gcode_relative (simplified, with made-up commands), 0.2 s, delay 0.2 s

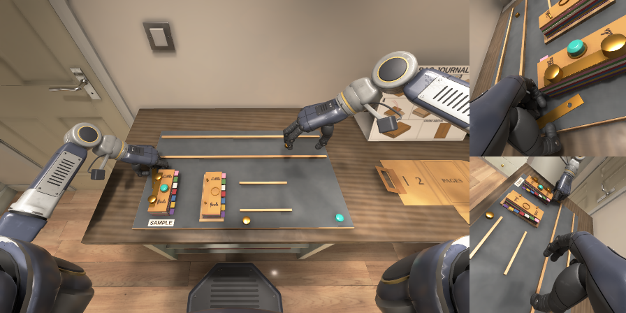R 442 -195 1068, 0 0 -100, 8 100 0, 63, tips 15 8 124, 24 85 125, 6 86 125, -10 40 66, -22 39 59. L 452 284 897, 0 0 -100, -27 96 0, 15, tips 17 -26 106, 17 -68 107, 6 -44 74, -10 -40 66, -21 -39 59. Base. Head 0 54. Camera 107 0 1478, 58 0 -81, 0 -100 0

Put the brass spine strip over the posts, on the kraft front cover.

T1 G91 G1 X0.0 Y0.0 Z0.0 A0.0 B0.0 C0.0 S62.9
T2 G91 G1 X-1.0 Y1.0 Z-4.3 A0.0 B0.0 C0.0 S15.2
